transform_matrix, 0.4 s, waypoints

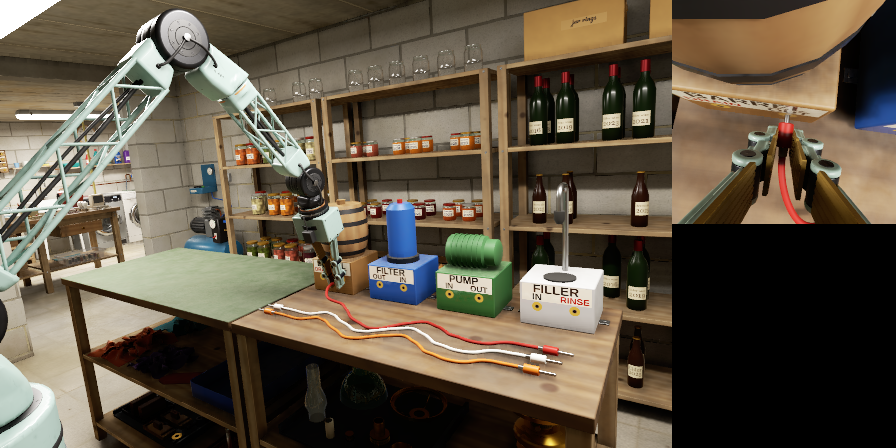R 914 -103 858, 31 1 -95, 0 -100 -1, 16. Base. Camera -120 -923 1263, 78 60 -17, 60 -80 -8
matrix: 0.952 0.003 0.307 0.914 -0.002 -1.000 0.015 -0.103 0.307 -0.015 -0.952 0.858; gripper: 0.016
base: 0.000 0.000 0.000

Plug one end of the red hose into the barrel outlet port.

matrix: 0.941 -0.005 0.339 0.937 -0.008 -1.000 0.008 -0.104 0.339 -0.011 -0.941 0.860; gripper: 0.000
